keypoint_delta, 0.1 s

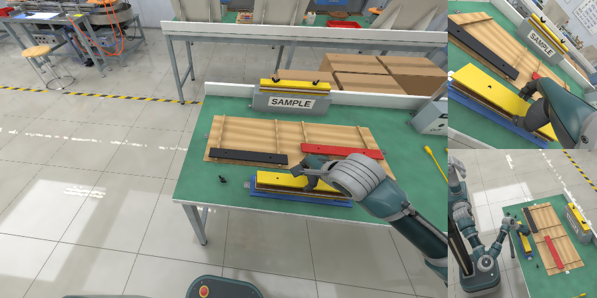R 255 508 282, 0 100 -2, 13 2 99, 38, tips 15 20 125, 24 73 125, 6 73 125, -10 43 56, -22 42 51. Base. Camera 572, 0 78 63, 100 0 0

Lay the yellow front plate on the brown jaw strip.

R499501494505503524501498495t503529492i498487497m499486495r500500500l501499501 B500500500
